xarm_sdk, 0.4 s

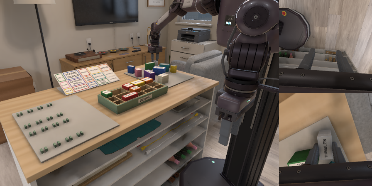R 114 -815 60, 0 0 -100, -100 -3 0, 30. L 389 297 168, 0 0 -100, 91 41 0, 51. Base. Camera 737 601 467, -30 -86 -41, -94 33 0
right.set_servo_cartesian([113.9, -814.6, 59.9, 179.8, 0.1, -88.3])
right.set_gripper_position(235)
left.set_servo_cartesian([388.8, 297.2, 167.6, -179.8, 0.0, 114.5])
left.set_gripper_position(392)
base.move(0.0, 0.0, 0.0)

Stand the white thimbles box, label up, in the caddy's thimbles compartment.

right.set_servo_cartesian([113.4, -814.8, 62.8, 179.7, 0.2, -88.3])
right.set_gripper_position(209)
left.set_servo_cartesian([388.7, 297.1, 167.7, -179.8, 0.0, 114.4])
